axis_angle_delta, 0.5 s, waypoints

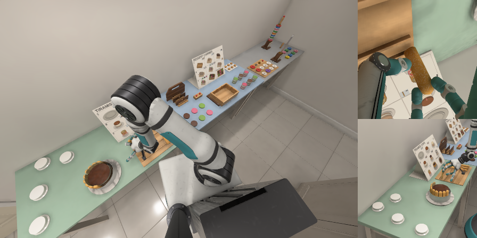R 409 380 81, 51 56 -65, 45 48 76, 42, tips 0 -28 147, 113 -36 129, 18 24 147, -18 23 147, -113 -37 129. Base. Camera 8 167 888, 51 -17 -84, -31 -95 0

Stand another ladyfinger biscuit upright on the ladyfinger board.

position: -0.1 0.0 -0.9; rotation: -0.94 0.31 0.14 3.6; gripper: 2.6; thumb: 0.0 0.0 0.0; index: 0.0 0.0 0.0; middle: -0.8 -0.3 -0.3; ring: 0.7 -0.2 -0.2; little: 0.1 0.0 0.0
